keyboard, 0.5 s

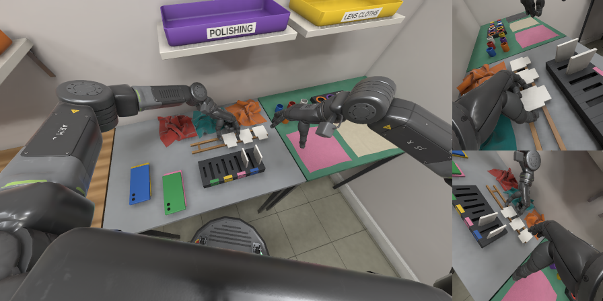R 201 401 313, 0 100 0, -66 0 75, 96, tips 15 -12 123, 21 106 124, 4 106 125, -13 107 122, -28 104 102. L 8 532 406, 11 91 -39, -96 0 -27, 40, tips 15 -9 124, 15 -85 125, 6 -44 74, -10 -40 66, -21 -39 60. Base. Head 8 54. Camera 555, -1 85 53, 100 1 0

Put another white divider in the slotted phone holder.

L> f3 x4 thumb 0 -4 0 index 0 5 0
